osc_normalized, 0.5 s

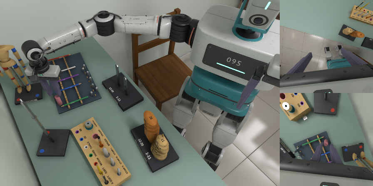R 451 -657 98, 1 0 -100, 45 -89 0, 30. L 349 128 417, 0 0 -100, 0 -100 0, 128. Base. Camera 761 -12 884, -52 -31 -80, -51 86 0

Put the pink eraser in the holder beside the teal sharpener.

[-0.002, 0.009, -0.140, -0.008, 0.014, -0.001, 0.52, 0.000, 0.000, 0.000, 0.000, 0.000, 0.000, -1.00, 0.000, 0.000, 0.000]
